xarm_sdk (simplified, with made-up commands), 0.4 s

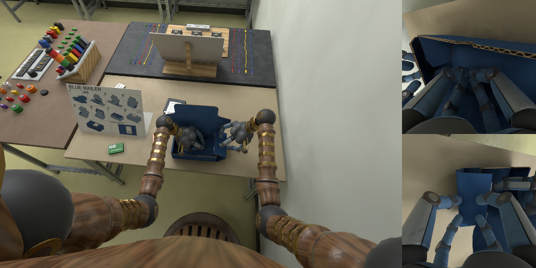R 595 -46 102, -5 52 -85, 65 66 37, 51, tips 0 -35 179, 35 0 179, 0 35 179, -35 0 179. L 582 89 32, 6 -63 -77, -75 48 -45, 4, tips 0 13 180, 11 1 180, 0 -11 181, -11 1 180. Base. Camera 102 11 1019, 49 8 -87, 16 -99 0
right.set_servo_cartesian([594.9, -46.3, 102.2, 156.6, -21.8, 144.6])
right.set_gripper_position(222)
right.move_thumb(0.0, -35.4, 179.2)
right.move_index(35.3, -0.5, 179.0)
right.move_middle(0.3, 35.3, 179.1)
right.move_ring(-35.0, 0.0, 178.7)
left.set_servo_cartesian([582.3, 88.9, 31.6, -149.7, -26.5, -137.5])
left.set_gripper_position(16)
left.move_thumb(0.0, 12.5, 179.8)
left.move_index(10.9, 1.0, 180.2)
left.move_middle(0.3, -10.7, 180.5)
left.move_ring(-10.5, 0.7, 180.3)
base.move(0.0, 0.0, 0.0)

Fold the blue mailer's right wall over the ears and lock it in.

right.set_servo_cartesian([593.4, -56.7, 86.8, 141.6, -32.0, 151.1])
right.set_gripper_position(224)
right.move_thumb(0.0, -35.5, 179.2)
right.move_index(35.6, -0.4, 179.2)
right.move_middle(0.3, 35.6, 179.2)
right.move_ring(-35.0, 0.0, 179.5)
left.set_servo_cartesian([578.5, 100.4, 17.0, -152.5, -24.8, -136.8])
left.set_gripper_position(0)
left.move_thumb(0.0, 5.6, 175.5)
left.move_index(0.9, 1.9, 174.1)
left.move_middle(1.3, -0.7, 174.5)
left.move_ring(-1.0, 1.7, 174.3)
base.move(0.1, -0.2, 0.0)
